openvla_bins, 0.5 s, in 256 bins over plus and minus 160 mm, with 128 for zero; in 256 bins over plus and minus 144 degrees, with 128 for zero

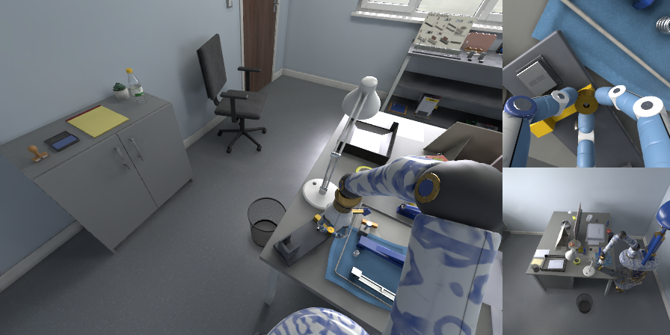R 290 228 785, 0 70 71, -48 62 -61, 20, tips 0 -19 147, 17 10 147, -14 8 147. Base. Head 31 46. Camera 764, 0 -70 -72

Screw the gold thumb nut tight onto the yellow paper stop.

128 128 128 128 146 146 6 128 132 126 122 124 125 133 125 124 128 128 128 128 128
